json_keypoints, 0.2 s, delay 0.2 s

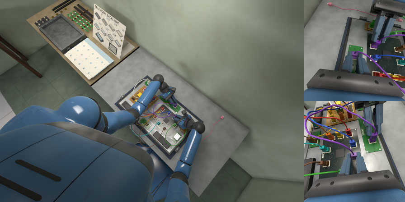R 469 82 71, 0 72 -69, 100 -1 -1, 17. L 544 164 71, 0 -72 -70, -100 0 0, 17. Base. Camera 153 -74 1155, 24 31 -92, 71 -71 -6
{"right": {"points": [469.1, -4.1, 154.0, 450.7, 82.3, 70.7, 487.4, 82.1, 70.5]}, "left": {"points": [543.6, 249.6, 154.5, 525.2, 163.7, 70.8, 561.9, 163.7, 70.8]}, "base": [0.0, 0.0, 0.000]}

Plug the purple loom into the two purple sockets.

{"right": {"points": [468.3, -3.7, 149.9, 458.2, 82.4, 66.4, 478.2, 82.3, 66.2]}, "left": {"points": [543.6, 249.4, 151.1, 533.6, 163.7, 67.1, 553.6, 163.7, 67.1]}, "base": [0.0, 0.1, 0.000]}
